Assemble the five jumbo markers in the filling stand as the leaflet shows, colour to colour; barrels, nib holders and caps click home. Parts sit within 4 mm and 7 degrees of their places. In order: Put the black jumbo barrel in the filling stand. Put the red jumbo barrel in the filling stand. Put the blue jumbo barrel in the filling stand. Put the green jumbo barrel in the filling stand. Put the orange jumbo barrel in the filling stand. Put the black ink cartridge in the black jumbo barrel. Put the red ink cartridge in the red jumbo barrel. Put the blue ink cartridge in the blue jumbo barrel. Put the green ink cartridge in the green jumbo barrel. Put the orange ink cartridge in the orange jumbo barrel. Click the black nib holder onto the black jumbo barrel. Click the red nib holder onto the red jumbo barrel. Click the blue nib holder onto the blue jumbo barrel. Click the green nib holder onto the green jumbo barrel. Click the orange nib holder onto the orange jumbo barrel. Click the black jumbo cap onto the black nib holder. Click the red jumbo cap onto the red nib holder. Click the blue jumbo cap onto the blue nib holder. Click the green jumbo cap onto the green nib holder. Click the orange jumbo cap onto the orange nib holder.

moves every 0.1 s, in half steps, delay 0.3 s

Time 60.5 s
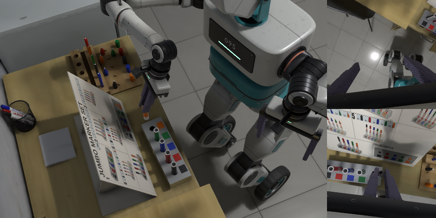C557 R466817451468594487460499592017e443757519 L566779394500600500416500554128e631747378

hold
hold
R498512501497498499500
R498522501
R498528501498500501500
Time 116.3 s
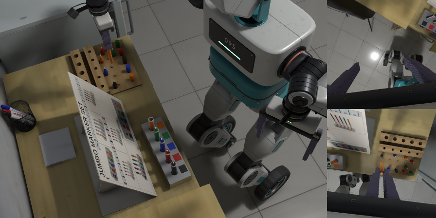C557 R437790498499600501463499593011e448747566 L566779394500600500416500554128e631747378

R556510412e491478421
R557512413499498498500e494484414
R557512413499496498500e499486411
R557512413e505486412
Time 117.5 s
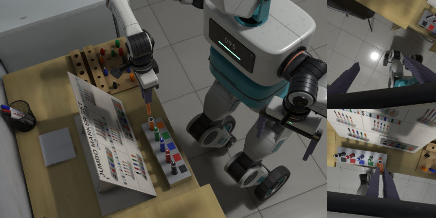C557 R469797450500600501460499592011e447738521 L566779394500600500416500554128e631747378

R500502500
R501510502498500501500
R502520503497500502500
R502524503
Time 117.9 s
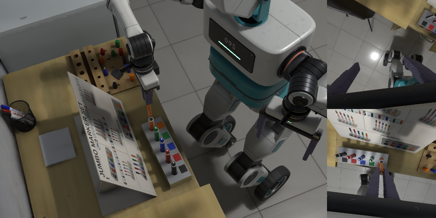C557 R469798449500600500460500591011e447738521 L566779394500600500416500554128e631747378

R501524502
R500522500
R500520500
R500518500
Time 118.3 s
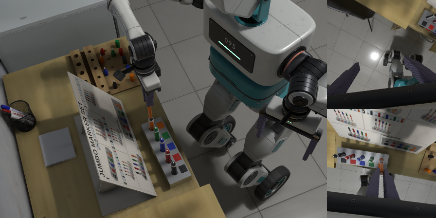C557 R470802450499600499460501591011e446740522 L566779394500600500416500554128e631747378

R500516500
R500510500
hold
hold
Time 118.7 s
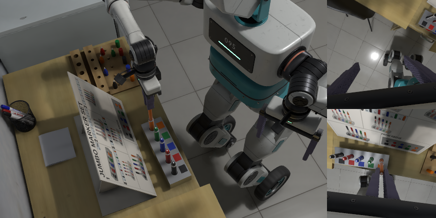C557 R470806450499600499460501591011e446742522 L566779394500600500416500554128e631747378

R500512500
R499528498
R499548498e496516500
R500562500
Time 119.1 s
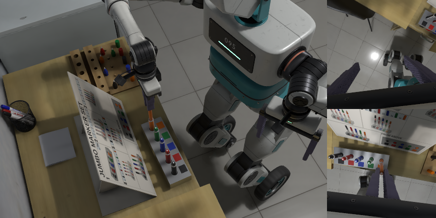C557 R470808450499600499460501591011e445743522 L566779394500600500416500554128e631747378

R500564500
R500556500
R500540500
R500524500
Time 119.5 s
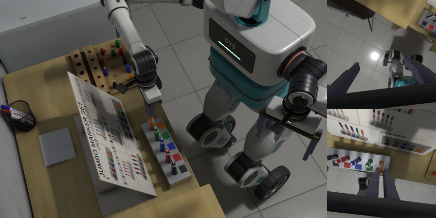C557 R470821450499600499460500591011e444749521 L566779394500600500416500554128e631747378

R500512500
hold
hold
R500500500500500500523
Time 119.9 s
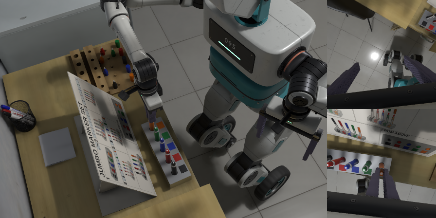C557 R470827450499600499460501591011e444752520 L566779394500600500416500554128e631747378

hold
hold
hold
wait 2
R500494500
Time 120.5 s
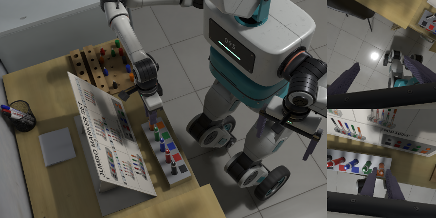C557 R470827450499600499460501591034e444752520 L566779394500600500416500554128e631747378

R500484500
R496468505
R488448515
R474452535
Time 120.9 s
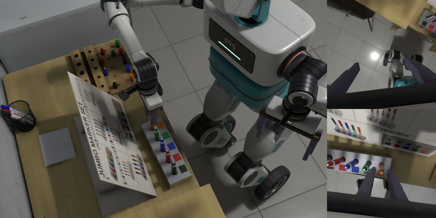C557 R470825450499600499460501591034e444751521 L566779394500600500416500554128e631747378

R457478559500502500500e492490571
R446504573
R443520575502502499500
R443530575502504499500
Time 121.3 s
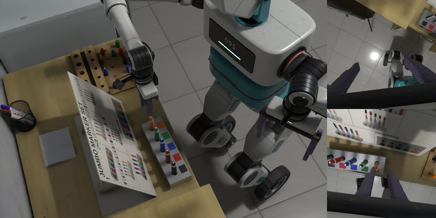C557 R465817455499600498460501592034e443748526 L566779394499600500416500554128e631747378

R445530574502504499500
R445530574
R445530574503502501500e513518574
R446532576502504499500e518514571
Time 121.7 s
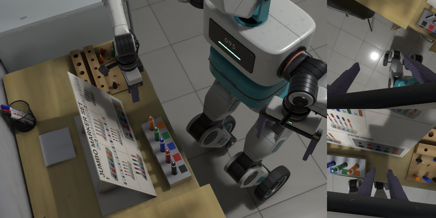C557 R453822472499600498462501593034e442751545 L566779394499600500416499554128e631747378

R445530574
R448528572503502501500
R455526565
R469522549
